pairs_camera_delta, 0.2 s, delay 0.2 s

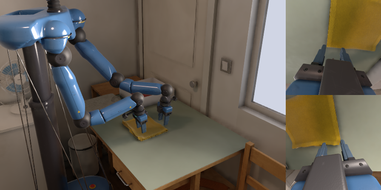R -9 201 1683, 10 80 59, 52 47 -72, 46. L 128 163 1762, -5 86 51, -52 -46 72, 49. Base. Camera 949, -2 -91 -41

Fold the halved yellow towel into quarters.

R: position x=+0 y=+5 z=+2 | L: position x=+0 y=+4 z=+2 | base forward=+0 left=+0 turn_left=+0.0
